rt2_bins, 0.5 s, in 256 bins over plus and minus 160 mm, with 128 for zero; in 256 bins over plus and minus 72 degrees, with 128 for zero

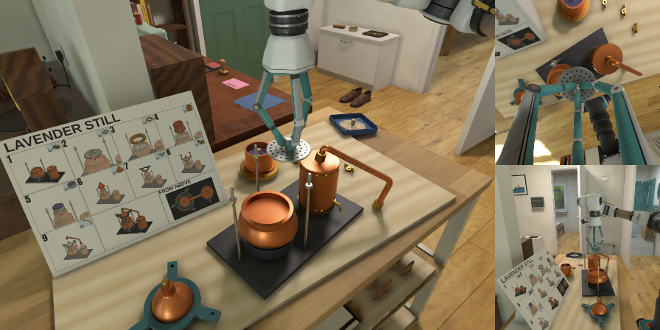R 492 -64 1007, -1 -1 -100, -87 -50 1, 8, tips 0 -10 198, 8 5 198, -9 6 198. Base. Camera 145 322 1329, 63 -51 -58, -66 -75 -7

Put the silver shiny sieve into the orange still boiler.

0 127 162 83 128 128 128 234 128 128 128 128 128 128 128 128 128 128 128 128
